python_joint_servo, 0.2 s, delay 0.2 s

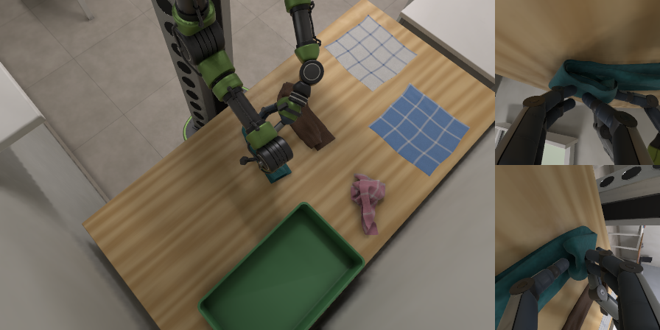R joints 23 -8 83 4 -84 -157, 275 -249 824, -53 56 -64, -44 47 77, 26, tips 0 -21 145, 12 20 147, -12 22 146. L joints -46 3 61 76 -38 145, 249 -196 822, -55 -53 -64, 69 -72 0, 8, tips 0 15 147, 12 -9 147, -12 -10 147. Torso joints 784. Base. Camera 441 -624 1750, -16 29 -94, 86 51 1
right.servo_j([0.401, -0.144, 1.449, 0.071, -1.462, -2.744])
right.gripper.move(0.026)
right.move_thumb(0.000, -0.021, 0.145)
right.move_index(0.012, 0.020, 0.147)
right.move_middle(-0.012, 0.022, 0.146)
left.servo_j([-0.795, 0.048, 1.058, 1.323, -0.659, 2.526])
left.gripper.move(0.008)
left.move_thumb(0.000, 0.015, 0.147)
left.move_index(0.012, -0.009, 0.147)
left.move_middle(-0.012, -0.010, 0.147)
torso.move(0.784)
base.move(0.000, 0.000, 0.000)

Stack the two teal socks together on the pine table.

right.servo_j([0.452, -0.123, 1.509, 0.039, -1.476, -2.784])
right.gripper.move(0.027)
right.move_index(0.012, 0.021, 0.147)
right.move_middle(-0.012, 0.023, 0.147)
left.servo_j([-0.800, 0.054, 1.051, 1.322, -0.659, 2.526])
left.gripper.move(0.005)
left.move_thumb(0.000, 0.012, 0.145)
left.move_index(0.012, -0.009, 0.146)
left.move_middle(-0.012, -0.009, 0.147)
